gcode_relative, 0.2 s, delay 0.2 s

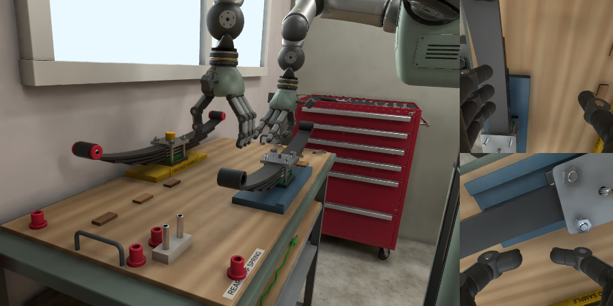R 406 4 131, 3 6 -100, 26 96 7, 27, tips 0 -23 129, 23 101 130, 0 21 130, -23 102 129. L 455 318 190, -1 0 -100, 100 0 -1, 93, tips 0 56 145, 23 -54 147, 0 -54 147, -23 -54 147. Base. Camera 150 967 343, 39 -89 -26, -91 -41 5

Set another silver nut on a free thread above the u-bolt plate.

T1 G91 G1 X-1.4 Y-38.2 Z6.4 A2.3 B-2.1 C16.3 S27.0
T2 G91 G1 X0.0 Y0.0 Z0.0 A0.0 B0.0 C0.0 S93.3
